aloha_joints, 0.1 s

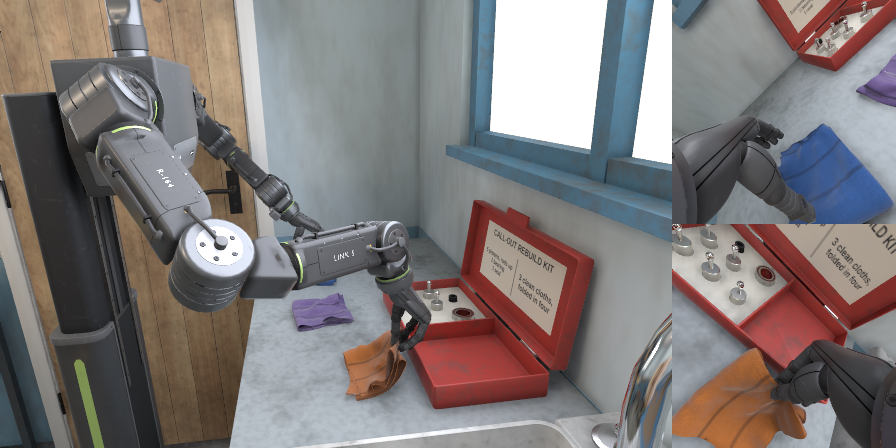R joints 34 38 -50 88 39 -73 37, 509 -220 74, -34 0 -94, 94 1 -34, 0, tips 13 32 106, 17 45 106, 3 44 107, -10 39 102, -23 40 92. L joints 8 70 -56 124 5 -51 77, 369 276 81, 0 0 -100, -100 -1 0, 81, tips 12 10 103, 18 -89 104, 3 -89 105, -11 -90 102, -23 -87 86. Torso joints 851. Base. Camera 348 -926 514, 8 96 -28, 99 -9 -5
[0.144, 1.230, -0.973, 2.169, 0.082, -0.898, 1.338, 1.00, 0.012, 0.010, 0.103, 0.018, -0.089, 0.104, 0.003, -0.089, 0.105, -0.011, -0.090, 0.102, -0.023, -0.087, 0.086, 0.590, 0.669, -0.871, 1.535, 0.686, -1.267, 0.644, 0.00, 0.013, 0.032, 0.106, 0.017, 0.045, 0.106, 0.003, 0.044, 0.107, -0.010, 0.039, 0.102, -0.023, 0.040, 0.092, 0.851, 0.000, 0.000, 0.000]

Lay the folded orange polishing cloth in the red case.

[0.145, 1.230, -0.973, 2.169, 0.082, -0.899, 1.337, 1.00, 0.013, 0.011, 0.103, 0.018, -0.089, 0.104, 0.003, -0.090, 0.105, -0.011, -0.090, 0.102, -0.023, -0.088, 0.086, 0.609, 0.656, -0.870, 1.505, 0.692, -1.267, 0.628, 0.00, 0.016, 0.065, 0.090, 0.016, 0.026, 0.098, 0.004, 0.033, 0.101, -0.010, 0.039, 0.102, -0.023, 0.040, 0.092, 0.851, 0.000, 0.000, 0.000]
